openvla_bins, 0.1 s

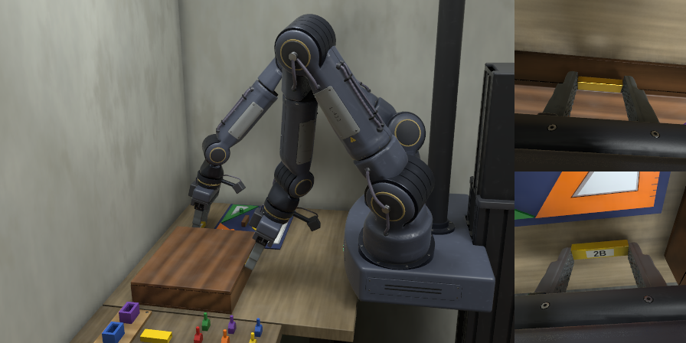R -160 144 1631, -23 90 37, -22 32 -92, 61. L -8 199 1363, -39 83 39, -22 33 -92, 50. Base. Camera 695, -3 -94 -33

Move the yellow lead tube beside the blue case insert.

128 130 128 128 128 128 123 128 128 128 128 128 128 94 128 128 128
